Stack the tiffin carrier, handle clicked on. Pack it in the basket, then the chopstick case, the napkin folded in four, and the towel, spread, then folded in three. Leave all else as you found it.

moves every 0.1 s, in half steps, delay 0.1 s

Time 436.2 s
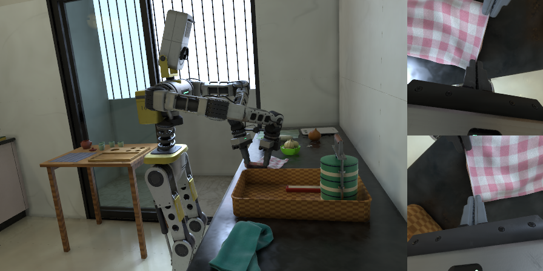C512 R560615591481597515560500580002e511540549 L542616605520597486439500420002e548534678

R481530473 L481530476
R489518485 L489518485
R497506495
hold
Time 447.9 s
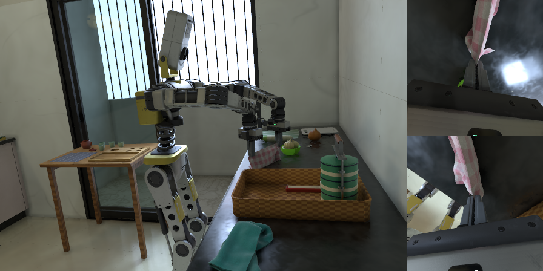C512 R548607605500600500564500424002e511529548 L588608639499600501436499577002e550534699

R528534464 L528532466494500495500
R527528468 L526526472492500494500
R524524468 L526524472489500491500
R523522470 L527522471488500490500e495512478
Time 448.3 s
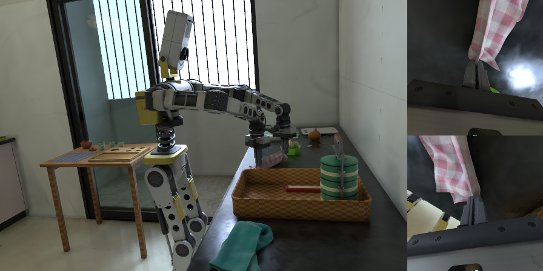C512 R555615598500600501564501424002e510533547 L594615632503600496436505576002e549540689

R523522470 L526522470488500487500
R524522468 L525520471488500487500
R523522470 L525522474486500488500
R522518474 L524518475488500490500
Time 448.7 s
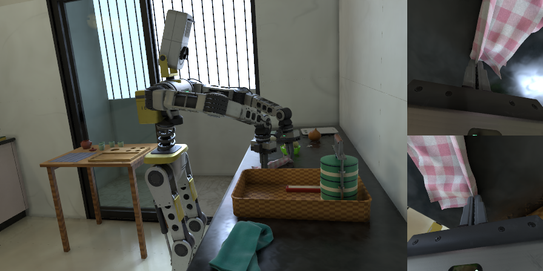C512 R560620590500600501565501424002e510537547 L600620625513598485437520575002e548544684

R514512483 L514510486
L507502495498500496500
hold
hold
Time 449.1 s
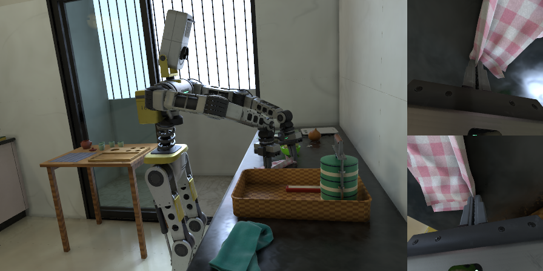C512 R562622588500600501565500424002e510538547 L602622623516597482437524574002e547546683

hold
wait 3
R498500499500500500524 L502502501500500500524
hold
hold
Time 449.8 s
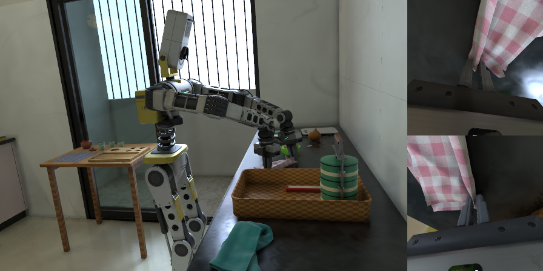C512 R562622588500600500565500424023e510538547 L602622623516597482437524574025e547546683

hold
hold
hold
R505498497 L502498494
R513498488 L510494488
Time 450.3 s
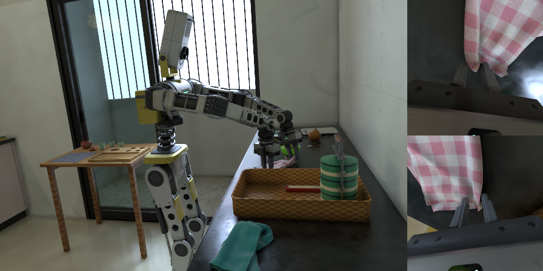C512 R562622588500600500565500424026e510538547 L602622623516597482437524574026e547546683

R514492483502500501500 L513482485502500501500
R510478488 L506464492
R504464495 L497444503
R496456505 L489430517
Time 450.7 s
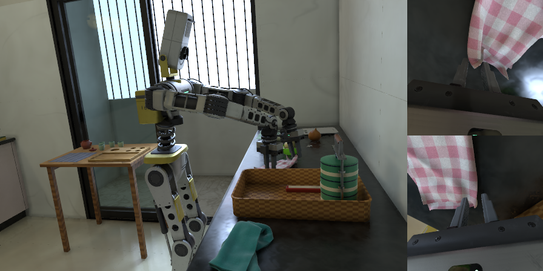C512 R565618585499600501565501424026e509537547 L604616621515597483437523575026e547544679

R491448511e498464490 L485430521e514450554
R487438515 L483438520
R484438518 L486458514
R486450517 L492480506
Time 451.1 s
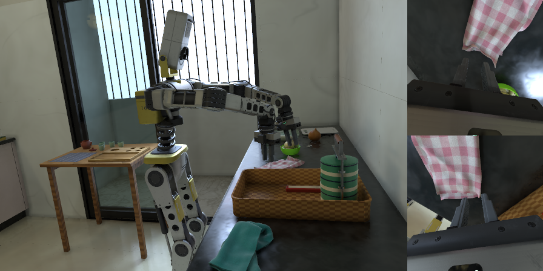C512 R563606588500600501565501424026e509530544 L601602625516597483437523574026e550535690

R491466511
R496484505 L501500498
hold
hold
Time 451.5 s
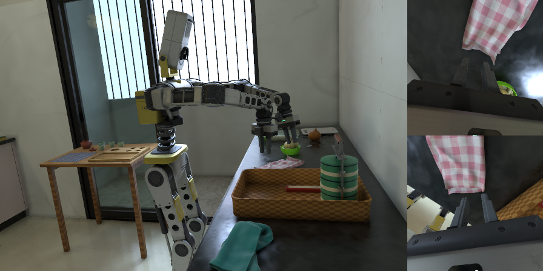C512 R561600590500600501565501424026e508527543 L600601625515597483437523574026e550533692

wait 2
L490520487506506502518
L481540473512512505500
L474552465515516507500
L476552466516516506500
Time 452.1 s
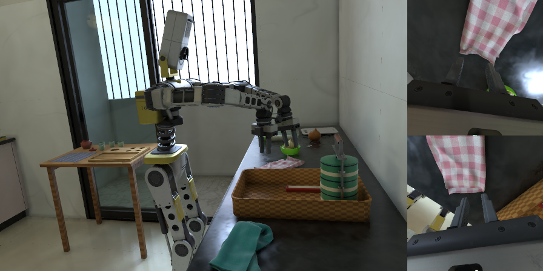C512 R561600590499600501565501424026e508527544 L598605622513598486440519578044e549535686

L481548476513512503500
L489542485507506501500
L497538495501502498500
L503536500497502495500
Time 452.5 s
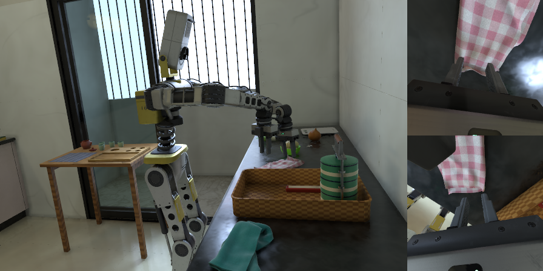C512 R561600590499600501565501424026e508527544 L594615617508599494447509584044e546542674

L510528506495500493500
L519518511496500492500
L524510515496500492500
L525504516495500493500
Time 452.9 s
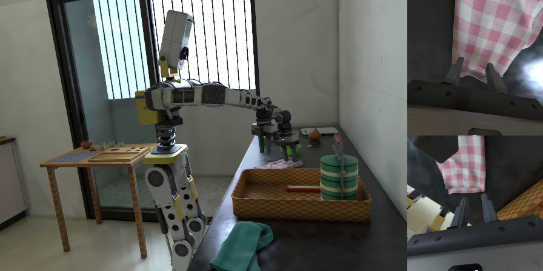C512 R561600590499600501565501424026e508527544 L596622618513599492448513584044e546545675

L525500516495500493500
L527498518496500492500
L525498516498500493500
L525498516498500493500e502492510
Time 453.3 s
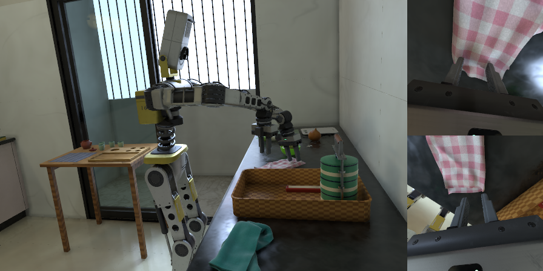C512 R561600590499600501565501424026e508527544 L602622622518598489449519584044e546546679

L522488514
L515472510
L503456505502496504500
L493444505505490510500
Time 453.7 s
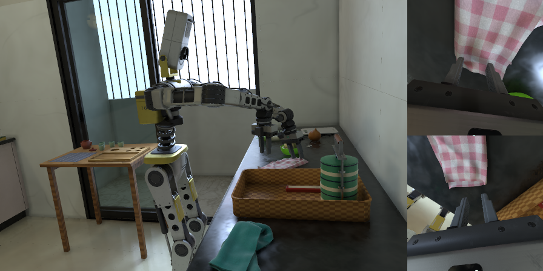C512 R561600590499600501565501424026e508527544 L607619625521597488450521584044e547543681

L474444506505476515500
L453446510506462518500
L439446514504450520500
L436446514505446522500e505462528
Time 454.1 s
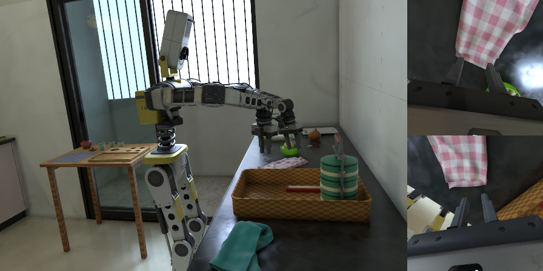C512 R561600590499600501565501424026e508527544 L601607626513599495434513574044e549536683

L446456512504456520500e504468517
L462470507504468514500e501476511
L479486503502482507500e500488506
R500502500
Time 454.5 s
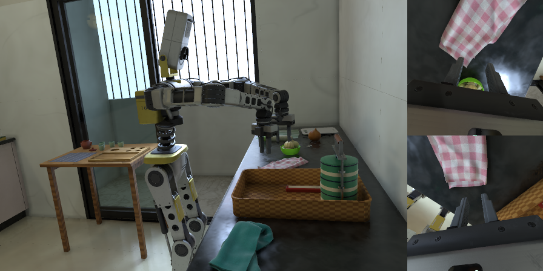C512 R561600590499600501565501424026e508526544 L589597629501600500412501548044e550529688

hold
hold
R503502500503486500526 L489502491497492500508
R506506500506470500500 L476506482494480500500
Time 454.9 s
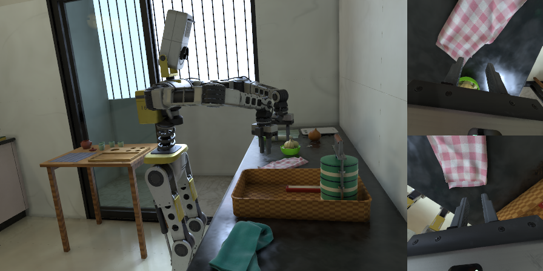C512 R561600590499600501565501424026e508527544 L589597629500600500412500547044e550529688

R508508496507454498500 L464512475492468501500
R511510496510442498500 L455516470490458499500
R511514496513434498500e497514497 L447518463490450499500
R513514498513432498500e500514500 L443520459489446501500
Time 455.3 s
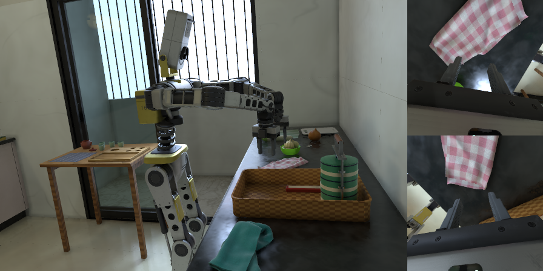C512 R562602590499600506586504448052e508529543 L582599624501600495403503525052e550530690

R511512496513430498500e502518504 L441520458487446500500e500508503
R510512498513428498500e505522507 L441518461487444500500
R511510496513428498500e508516512 L443514459486444498500
R508516496513430498500e508520515 L441520461486446501500
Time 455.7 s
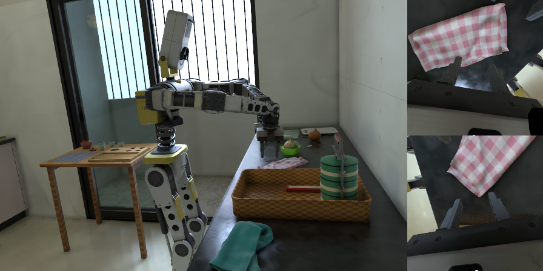C512 R565605589494599516600505506052e508534544 L567604614507599486402504479052e550532690

R510512495513434498500 L449516464489452501500
R508512496510440498500 L456516468490458499500
R505510497507454498500 L467514477492468501500
R504506498506470500500 L478506486494478500500
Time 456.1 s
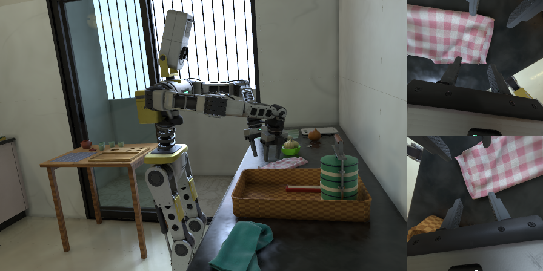C512 R567608588487597519586501551052e510538548 L557608606513597481415501448052e549534686

R503502500503484500500 L490502494497488500500
hold
R500500500
hold
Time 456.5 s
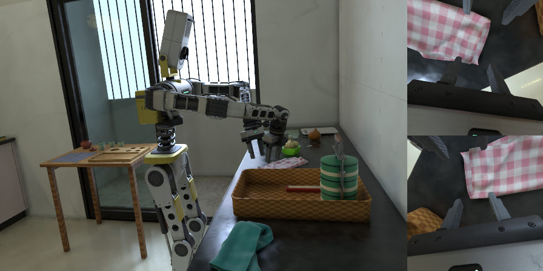C512 R567608588485597520580500560052e511539549 L555608605514597480419499441052e549535685

R500502497500502500492 L501502498500502500492
R498520499502508501500 L504520501498508499500
R496540499503516503500 L506540502497514497500
R496546499503516503500 L507546501497512497500
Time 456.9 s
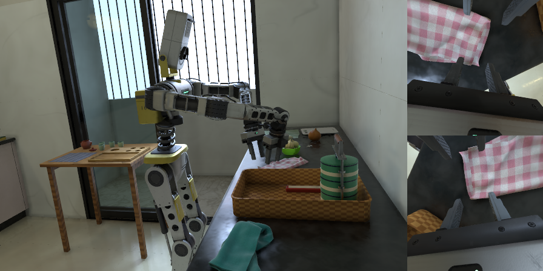C512 R567612588485596522584500554052e510541549 L555613605513597478416500446044e549537686

R498540499503510500500 L507540501497510497500
R500534500501506498500 L504534501
R500530500e502510507 L502530501498502499500
R500530500e505506510 L500528500
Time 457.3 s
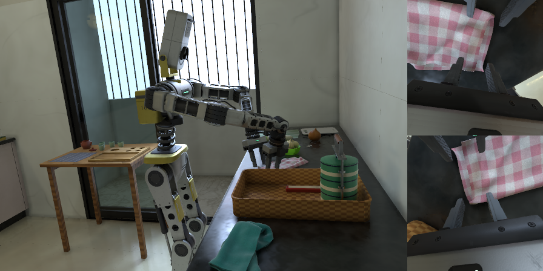C512 R567620587487596524587500550044e510545549 L556620605514596477414500450044e548541686

R500526500e505512510 L500526500
R498516499 L500518500
hold
hold
